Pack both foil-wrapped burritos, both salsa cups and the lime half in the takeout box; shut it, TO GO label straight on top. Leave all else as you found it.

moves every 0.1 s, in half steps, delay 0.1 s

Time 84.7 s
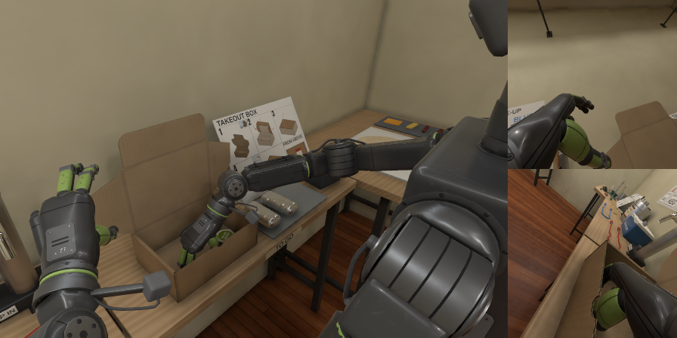C529 R468647386495600500424496435035t514519624i524569625m506570625r490543556l478542551e559591426 L438572348485535593531591471089t515505624i524401625m506401625r490460566l479461560e504629287

R503466501t500484500i500520500m500518500r500498504l501498502
R508444505t501478500i500525500m500525500r500499504l500499503e499464520
R514426510t501484500m500520500r500498507l501498506e502452529
R519412519503500501500l500499503
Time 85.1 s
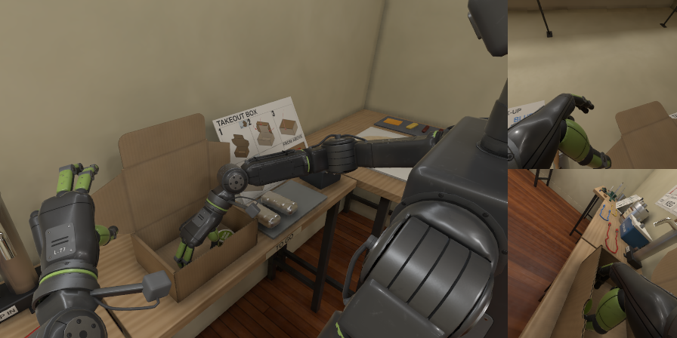C529 R468638387494600500424496435074t515501625i524591626m506590626r490541559l478541553e559584431 L438572348485535593531591471089t515505624i524401625m506401625r490460566l479461560e504629287

R527408528i500502500r500500504l501498503
R540418543504498502500r500500502l501499503
R552436559505498504500r500500502
R563462569506500506500l500500502
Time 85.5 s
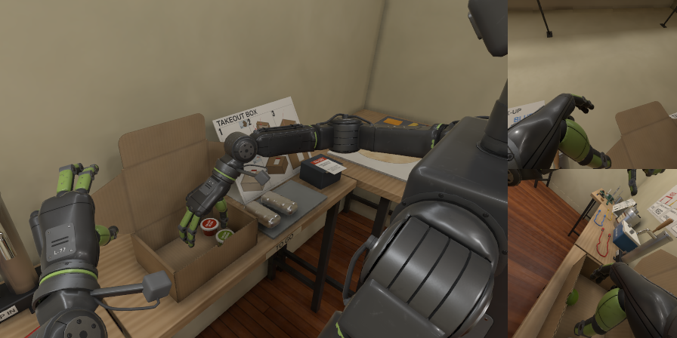C529 R475621395493600503425497434083t515497624i524596626m506596626r490541564l479539558e567576441 L438572348485535593531591471089t515505624i524401625m506401625r490460566l479461560e504629287

R568484575506500506500r500500501e573490558
R570496579506500506500r500500501
R570498579506500506500
R570502576508498505500
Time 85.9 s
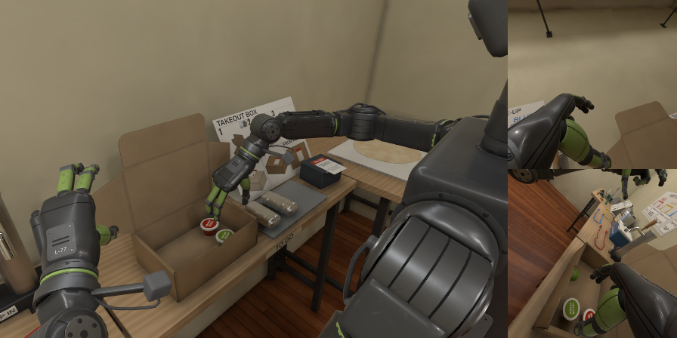C529 R489617412488599508425496434083t515497624i524596626m506596626r490541566l479539559e585575453 L438572348485535593531591471089t515505624i524401625m506401625r490460566l479461560e504629287

R569508574508498505500
R565522575506500506500e580508525
R562538570505500504500e576512518
R548540552504500502500
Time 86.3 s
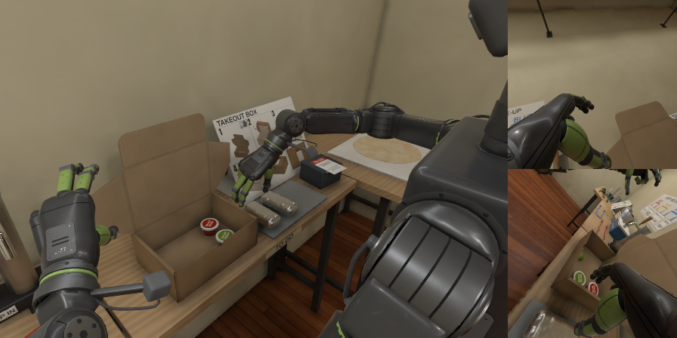C529 R503621429483598513425496434083t515497624i524596626m506596626r490541566l479539559e603577459 L438572348485535593531591471089t515505624i524401625m506401625r490460566l479461560e504629287

R532534534
R515518516
hold
hold
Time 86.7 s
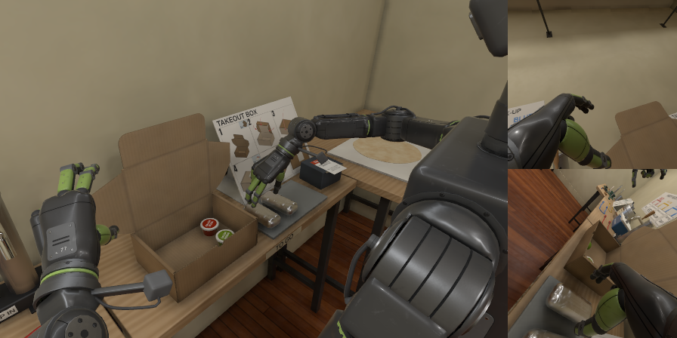C529 R509627436483597514425496434083t515497624i524596626m506596626r490541566l479539559e608579460 L438572348485535593531591471089t515505624i524401625m506401625r490460566l479461560e504629287

hold
R508516497501496502500t500505500i500496500m500496500
R512536497501492502500
R509554499500494500500i500496500m500496500
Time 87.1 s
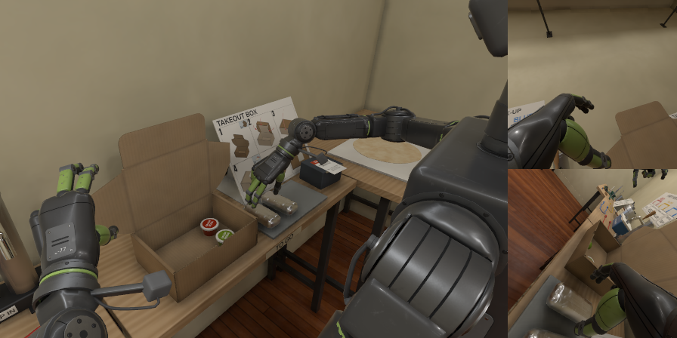C529 R510630435482597514427497432079t515500625i524594626m506594626r490541566l479539559e609581459 L438572348485535593531591471089t515505624i524401625m506401625r490460566l479461560e504629287

R503562501t500504500i500496500m500495500
R500554500t500504500i500496500
R500538500t500504500i500496500m500495500
R500520500t500504500i500496500m500495500
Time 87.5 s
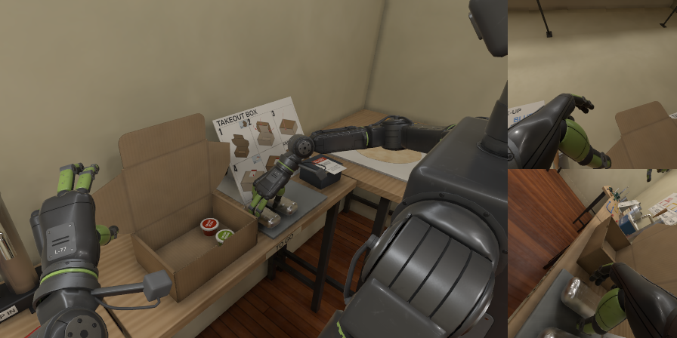C529 R510642436482597514428497431069t515505625i524589626m506589626r490541566l479539559e608587457 L438572348485535593531591471089t515505624i524401625m506401625r490460566l479461560e504629287

Rt500504500i500496500m500495500
Rt500504500i500496500m500495500
Rt500504500i500495500m500495500
Rt500504500i500495500m500495500
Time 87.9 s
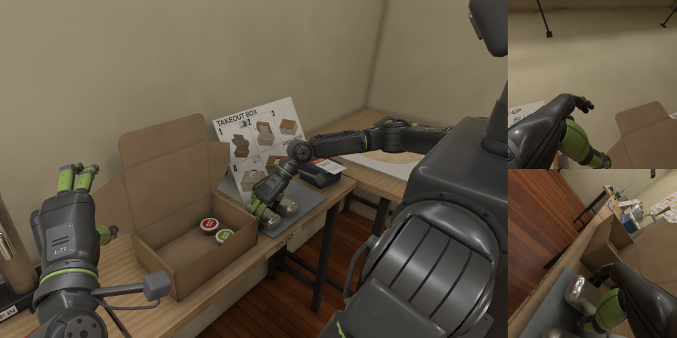C529 R510644436482597514428497431059t515509625i524584626m506583626r490541566l479539559e608587457 L438572348485535593531591471089t515505624i524401625m506401625r490460566l479461560e504629287

Rt500504500i500495500m500495500
Rt500504500i500495500m500499500
Rt499499500i500495500
Rt500504500i500499500m500497499
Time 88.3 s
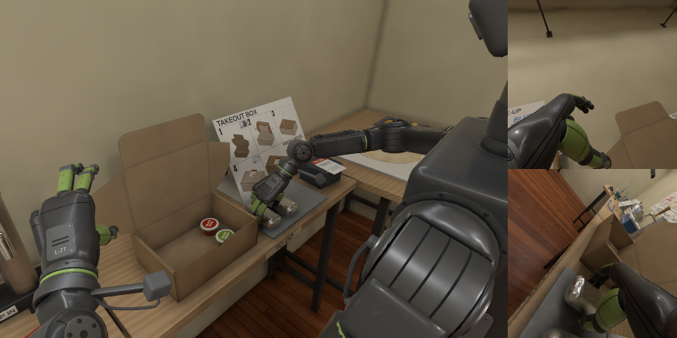C529 R510644436482597514428497431053t515511625i524579626m506580626r490541566l479539559e608587457 L438572348485535593531591471089t515505624i524401625m506401625r490460566l479461560e504629287

Rt500509499i499497499m500495498r500500498l500501498
Rt501514498i499496499m500494498r500500497l501500497
Rt501512499l501501497
R503494501t501512499i500494500m500493499r500500497l501501497
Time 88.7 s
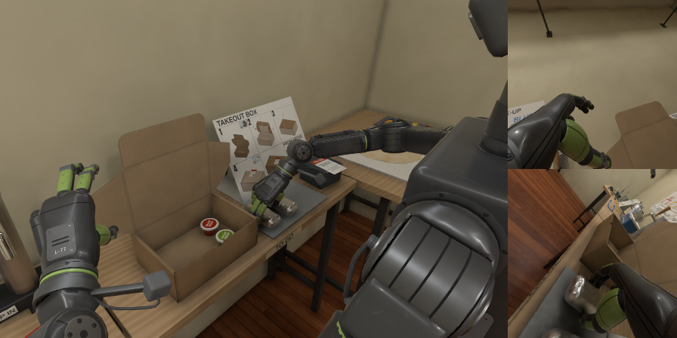C529 R510644436482597514428497431050t516513624i523579625m506579625r490541563l479539557e608587457 L438572348485535593531591471089t515505624i524401625m506401625r490460566l479461560e504629287

R502480499t500511499r500500497
R501462497l500500498e497478507
R492436491r500500497l500500498
R480418484498502501500
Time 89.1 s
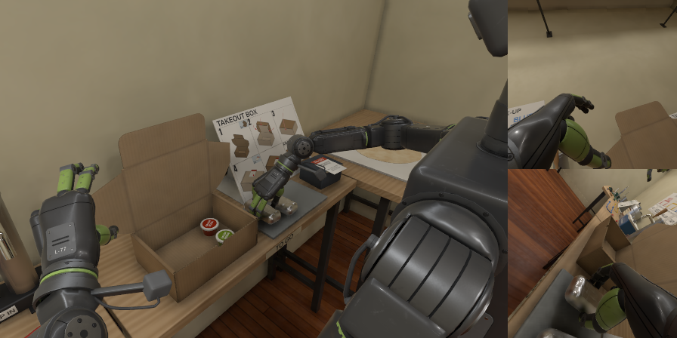C529 R509636435482597514428497431050t516513624i524578626m506578625r490540560l479540554e607583458 L438572348485535593531591471089t515505624i524401625m506401625r490460566l479461560e504629287

R468410473497502502500r500501497l500501498
R457416466498504504500
R441438457498506504500
R429460446495508508500r499501498l500501499e430482483
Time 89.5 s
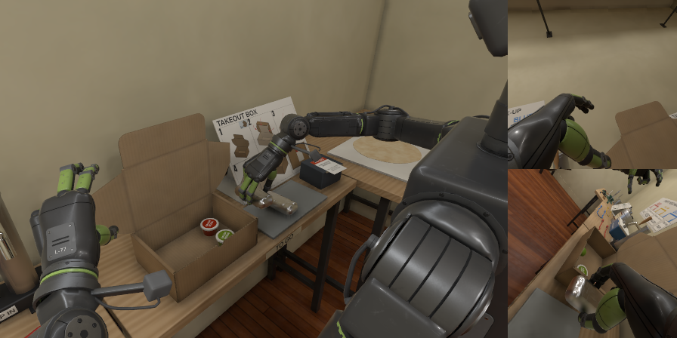C529 R499620428480597512426494433050t516513624i524578626m506578625r490541558l479541552e597577458 L438572348485535593531591471089t515505624i524401625m506401625r490460566l479461560e504629287

R423482440495508508500
R421492439495508508500
R419496438495508508500
R421498439495510508500
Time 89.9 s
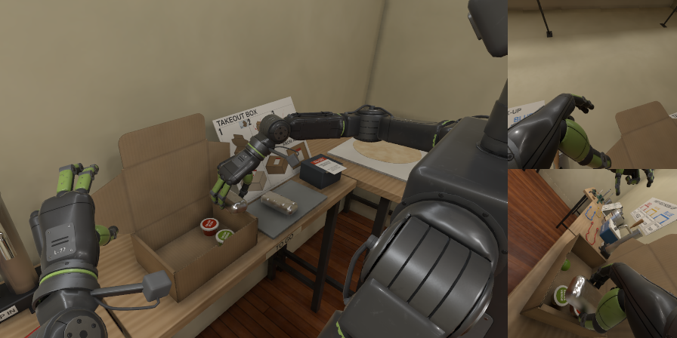C529 R480617414476597510422487438050t516513624i524578626m506578625r490542556l478542551e581577451 L438572348485535593531591471089t515505624i524401625m506401625r490460566l479461560e504629287

R421498439494510509500
R421500439494508509500
R419502438495508508500e428502437
R423504440495508508500e433502433
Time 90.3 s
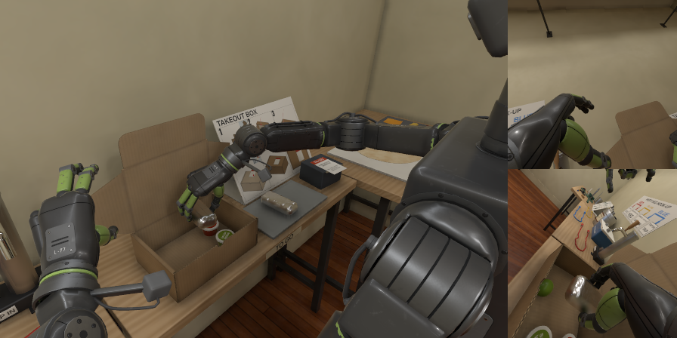C529 R462618400472596507419481444050t516513624i524578626m506578625r490542556l478542551e565578438 L438572348485535593531591471089t515505624i524401625m506401625r490460566l479461560e504629287

R439504453497506507500e449500443
R460506467e462496456
R480502484e479494475
Re495498492
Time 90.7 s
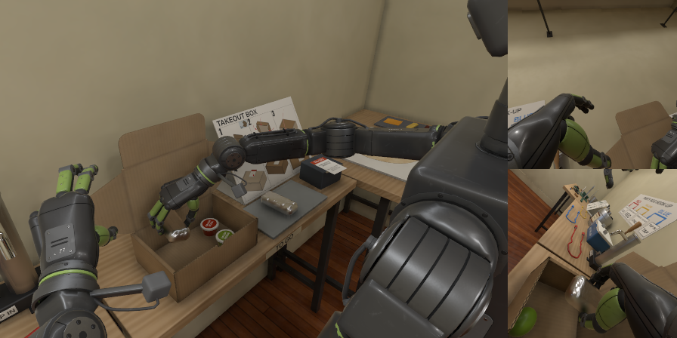C529 R451620392470595507418478447050t516513624i524578626m506578625r490542556l478542551e556578429 L438572348485535593531591471089t515505624i524401625m506401625r490460566l479461560e504629287

R504496502499500503500
hold
hold
R502522499
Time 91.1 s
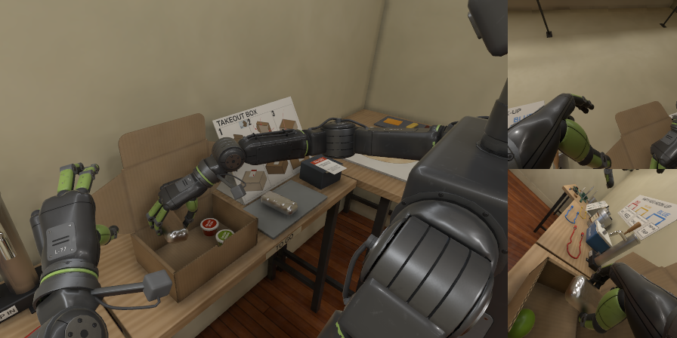C529 R451620392469595507418477447050t516513624i524578626m506578625r490542556l478542551e556578429 L438572348485535593531591471089t515505624i524401625m506401625r490460566l479461560e504629287

R503550501
R504574502
R504582502
R506576501
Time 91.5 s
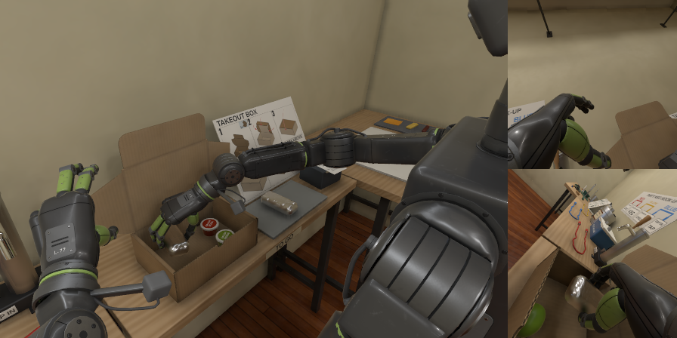C529 R451635392470595507418478447050t516513624i524578626m506578625r490542556l478542551e557586426 L438572348485535593531591471089t515505624i524401625m506401625r490460566l479461560e504629287

R504562500e497526481
R503540501
R503522501
hold
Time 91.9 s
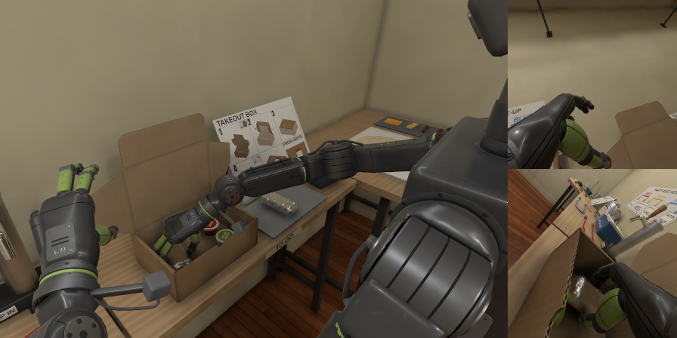C529 R451646393469595507419477447050t515513624i524578626m506578625r490542556l478542551e557591423 L438572348485535593531591471089t515505624i524401625m506401625r490460566l479461560e504629287

R504500500
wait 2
Rt501509499i499496499m500495499r500501499
R503498501t500503500i500499500m500498500r500501500
Rt500499500i500501500m500501500r500499500
R503496501t500497500i500503500m500503500r500499500
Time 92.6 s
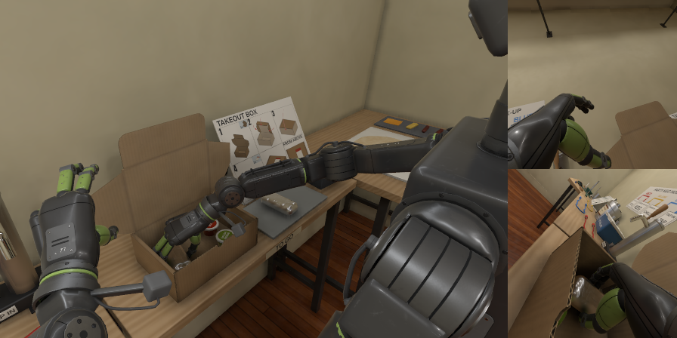C529 R451646392469595507419478447051t515513624i524579626m506579626r490543556l478542551e557591423 L438572348485535593531591471089t515505624i524401625m506401625r490460566l479461560e504629287

R507484503t500495500i500505500m500505500
R510466505t500483500i500517500m500518500r500500503l501498502
R520450513t500486500i500516500m500516500r500499504l501497503
R533440522t500491500i500511500m500511500r500499508l500498506
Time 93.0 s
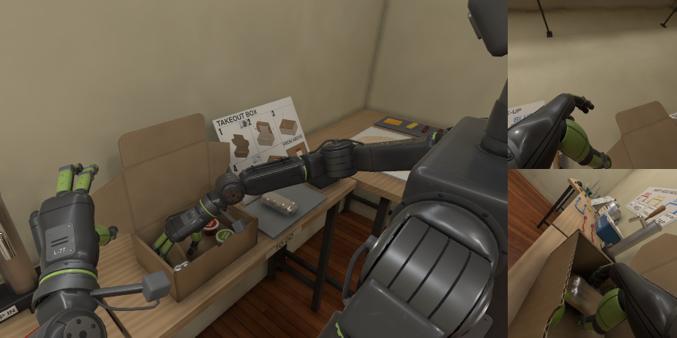C529 R452641393469595507419477447073t515502625i524590626m506590626r490541558l479541552e559588427 L438572348485535593531591471089t515505624i524401625m506401625r490460566l479461560e504629287

R547436536502498499500m500502499l500499504
R561438547t500501500
R567440552501496497500i500499500r500500502l501500502e554466565
R571442554501496497500
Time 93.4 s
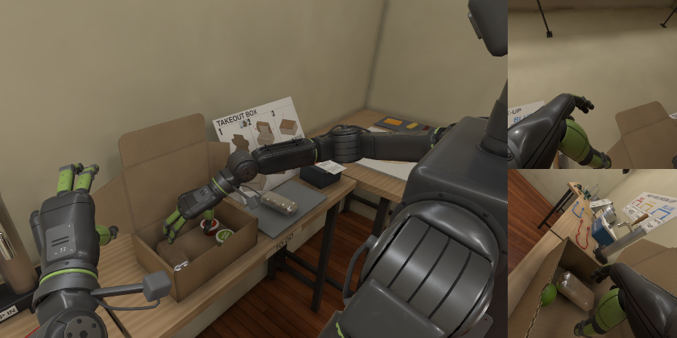C529 R463628402470595508419478445084t515498625i524597626m506596625r490540565l478539557e569582442 L438572348485535593531591471089t515505624i524401625m506401625r490460566l479461560e504629287

R571450554502494496500r500500501
R575460557504492495500r500500501l500500502
R577474560503488493500l500500501
R578488562505486492500
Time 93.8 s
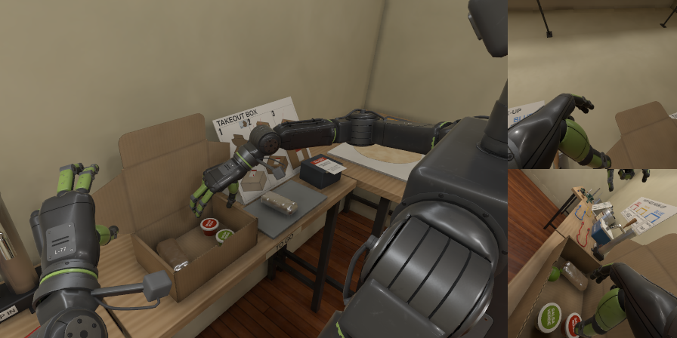C529 R479618415472596509421482441083t515498624i524596626m506596625r490540566l479539559e584577452 L438572348485535593531591471089t515505624i524401625m506401625r490460566l479461560e504629287

R579496563506484491500e564488530
R582498564506484491500e565486527
R579500563506484491500
R578504562506486491500
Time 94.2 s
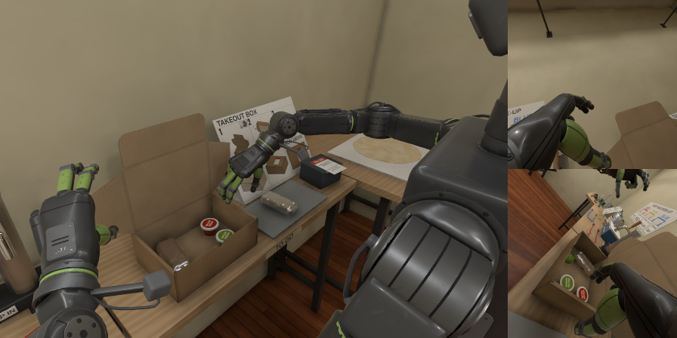C529 R496617429476597510428489432083t515498624i524596626m506596625r490540566l479539559e599575459 L438572348485535593531591471089t515505624i524401625m506401625r490460566l479461560e504629287

R578512562505488492500
R578522562504490495500
R577528560502494496500
R572532556501496497500e562504503
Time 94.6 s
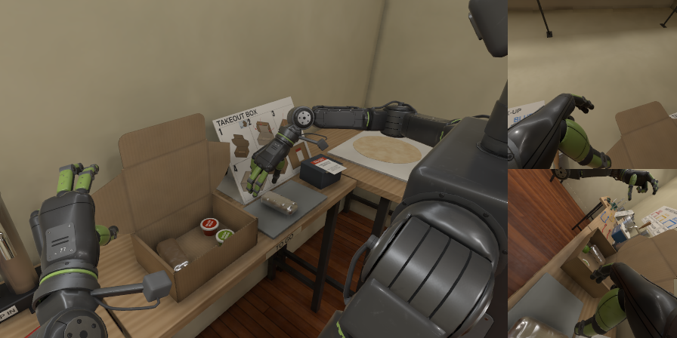C529 R513621443480597512433495426083t515498624i524596626m506596625r490540566l479539559e614577461 L438572348485535593531591471089t515505624i524401625m506401625r490460566l479461560e504629287

R558528546
R540520533
R522510516
R507502503502500499500
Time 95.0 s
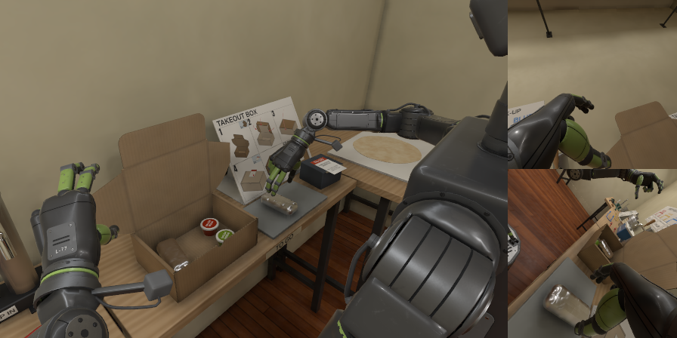C529 R524627452480597512434496425083t515498624i524596626m506596625r490540566l479539559e622578461 L439572348485535593531591471089t515505624i524401625m506401625r490460566l479461560e504629287

hold
hold
hold
hold
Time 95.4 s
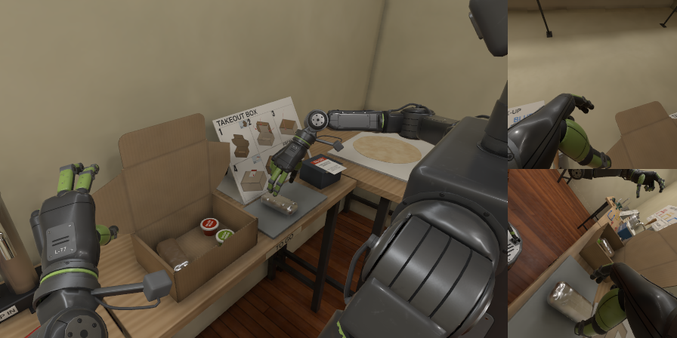C529 R524627452481597512434497425083t515498624i524596626m506596625r490540566l479539559e622578461 L438572348485535593531591471089t515505624i524401625m506401625r490460566l479461560e504629287

R499516503t500505500i500497499m500495500
R497536507
R494554506i500496500m500495501
R495562503t500504500i500494500m500495500
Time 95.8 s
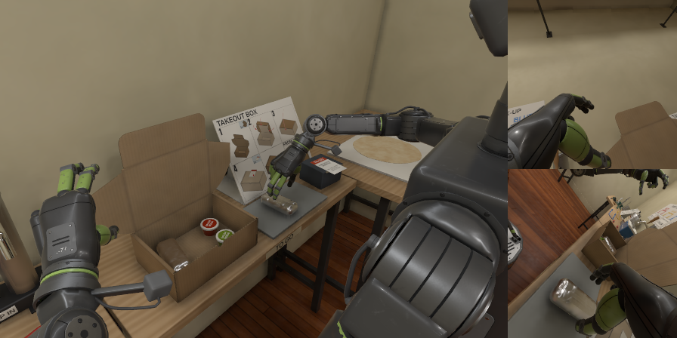C529 R523635453481597512434497425074t515503625i524592625m506591625r490540566l479539559e620581460 L438572348485535593531591471089t515505624i524401625m506401625r490460566l479461560e504629287

R498554501t500504500i500494500m500495500
R498536501t500504500i500495500m500495500
R500518500t500504500i500495500m500495500
Rt500504500i500494500m500495500
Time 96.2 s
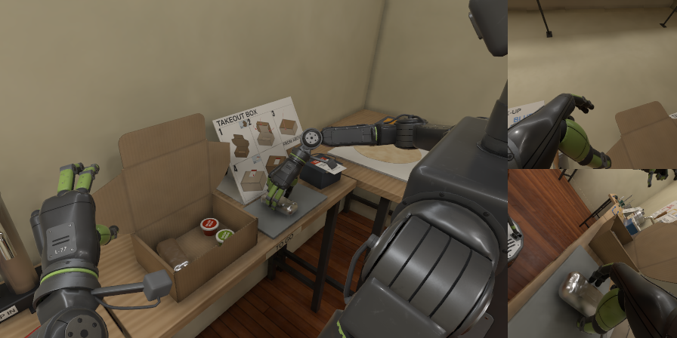C529 R523644453481597512434497425063t515507625i524586625m506585625r490540566l479539559e619585459 L438572348485535593531591471089t515505624i524401625m506401625r490460566l479461560e504629287

Rt500504500m500495500
Rt500504500i500495500m500495500
Rt500504500i500495500m500495500
Rt500504500i500495500m500495500
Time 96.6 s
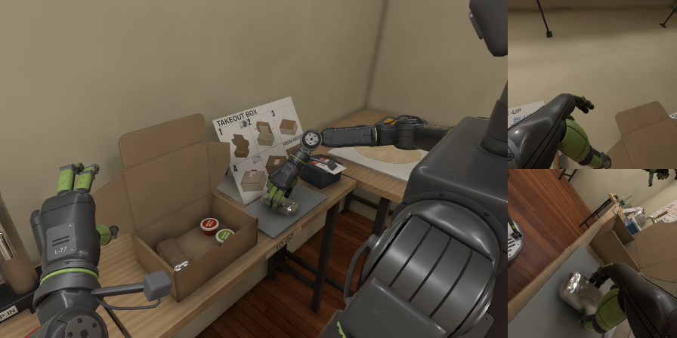C529 R523644453481597512434497425054t515511625i524580625m506580625r490540566l479539559e619585459 L438572348485535593531591471089t515505624i524401625m506401625r490460566l479461560e504629287

Rt500502500i500499500m500499500
Rt500507500i500499500m500498500r500500499l500500499
Rt500511499i499497500m500497499r500500497l501500497
Rt501512499i499495500m500495499
R502496499t501512498i499493499m500493498r500500497
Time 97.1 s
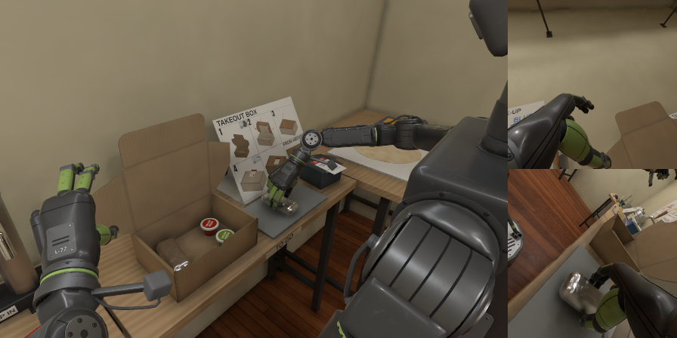C529 R523644454481597512434497425051t515513625i523579626m506579626r490540564l479539557e619585459 L438572348485535593531591471089t515505624i524401625m506401625r490460566l479461560e504629287

R502482499i500492499m500492498r500500497l501501497
R498464497t500512499
R483446485m500494499r500500497e485474507
R467432471498500501500i499494499r500500497l500500498e471472507
